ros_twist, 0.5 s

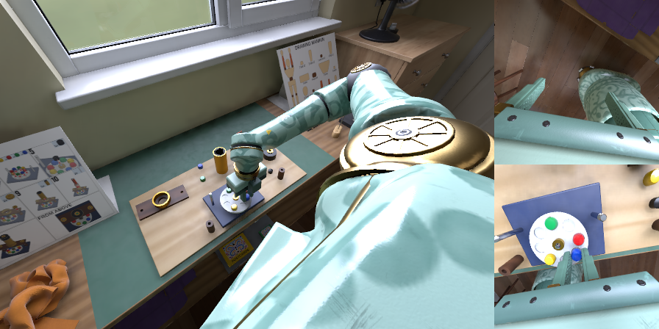R 333 -323 787, 0 0 -100, -24 -97 0, 19. L 243 297 673, 0 0 -100, 0 -100 0, 110. Base. Head -52 49. Camera 131 -62 1325, 40 -52 -76, -79 -61 0

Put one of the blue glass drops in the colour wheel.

right_twist: {linear: {x: 0.000, y: 0.000, z: -0.012}, angular: {x: 0.00, y: 0.00, z: 0.00}}
right_gripper: {position: 0.029}
left_twist: {linear: {x: 0.000, y: 0.000, z: 0.000}, angular: {x: 0.00, y: 0.00, z: 0.00}}
left_gripper: {position: 0.110}
cmd_vel: {linear: {x: 0.000, y: 0.000}, angular: {z: 0.000}}
head: {pan: 0.00, tilt: 0.00}
